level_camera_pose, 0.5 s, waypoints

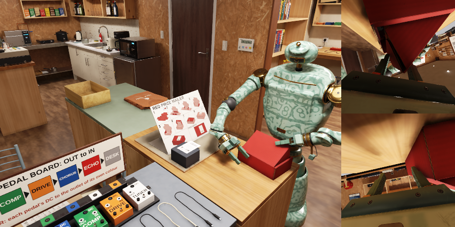R 364 752 1051, 58 48 -66, 75 0 66, 70. L 559 679 1074, -73 47 49, -68 -50 -54, 46. Base. Camera 814, -1 42 91, 100 2 0
R591688513558548434575500566070 L640670519427547549432450446046 B500500500

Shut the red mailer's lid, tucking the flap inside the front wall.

L642676520421543545439436453045
